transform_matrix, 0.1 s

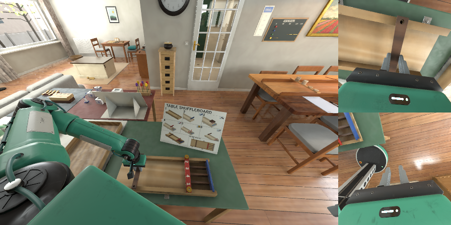R 384 -357 340, 0 1 -100, 40 -92 0, 24. L 310 322 70, -1 0 -100, -39 92 0, 23. Base. Head 26 40. Camera 130 37 739, 69 33 -65, 43 -90 0
right matrix: 0.918 0.396 0.002 0.384 0.396 -0.918 0.006 -0.357 0.004 -0.005 -1.000 0.340; gripper: 0.024
left matrix: -0.920 -0.391 -0.005 0.310 -0.391 0.920 -0.005 0.322 0.007 -0.002 -1.000 0.070; gripper: 0.023
base: 0.000 0.000 0.000
head: 0.449 0.701

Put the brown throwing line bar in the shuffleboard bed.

right matrix: 0.918 0.396 0.002 0.384 0.396 -0.918 0.007 -0.357 0.004 -0.006 -1.000 0.340
left matrix: -0.920 -0.391 -0.005 0.310 -0.391 0.920 -0.005 0.321 0.007 -0.002 -1.000 0.070; gripper: 0.000
head: 0.447 0.701
